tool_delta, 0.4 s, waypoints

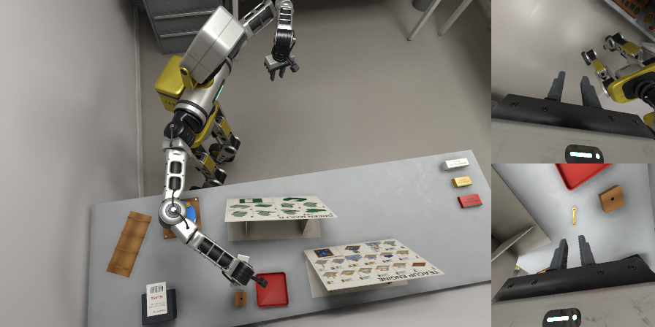R -8 1173 19, -6 100 7, -20 5 -98, 22. L 148 1001 789, 0 100 0, -92 0 -40, 31. Base. Camera 1329, 1 93 36, 100 -2 0

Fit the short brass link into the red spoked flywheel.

R513506644495509529500 L500500500 B500500500
